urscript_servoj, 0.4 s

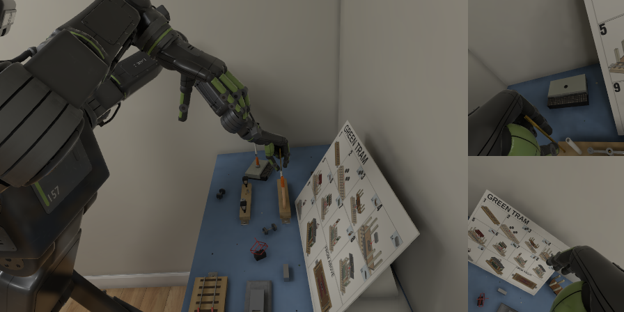R joints 117 10 -77 98 -98 102 -94, 423 49 422, 0 0 -100, 100 0 0, 96, tips 15 -12 123, 21 106 124, 4 106 125, -13 107 122, -28 104 102. L joints -61 124 23 105 34 -40 119, 518 392 86, 14 -9 -99, -85 -52 -7, 3, tips 15 -34 125, 16 -60 126, 6 -44 75, -10 -40 66, -22 -39 60. Torso joints 461. Base. Camera 571 -480 635, -20 85 -49, 98 14 -14
servoj([2.0431, 0.1668, -1.3434, 1.7020, -1.7189, 1.7873, -1.6422]) # right
rq_move(0) # right
set_thumb([0.015, -0.012, 0.123]) # right
set_index([0.021, 0.106, 0.124]) # right
set_middle([0.004, 0.106, 0.125]) # right
set_ring([-0.013, 0.107, 0.122]) # right
set_little([-0.028, 0.104, 0.102]) # right
servoj([-1.0668, 2.1607, 0.4093, 1.8376, 0.5930, -0.6908, 2.0808]) # left
rq_move(247) # left
set_thumb([0.015, -0.034, 0.125]) # left
set_index([0.016, -0.060, 0.126]) # left
set_middle([0.006, -0.044, 0.075]) # left
set_ring([-0.010, -0.040, 0.066]) # left
set_little([-0.022, -0.039, 0.060]) # left
set_torso([0.461])
set_base([0.000, 0.000, 0.0000])

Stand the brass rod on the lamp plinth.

servoj([-1.0584, 2.1602, 0.4056, 1.8395, 0.6004, -0.6900, 2.0738]) # left
rq_move(255) # left
set_thumb([0.015, -0.040, 0.124]) # left
set_index([0.017, -0.052, 0.126]) # left
set_middle([0.006, -0.043, 0.075]) # left
set_ring([-0.010, -0.040, 0.065]) # left
set_little([-0.021, -0.039, 0.060]) # left
set_base([0.000, 0.000, -0.0004])
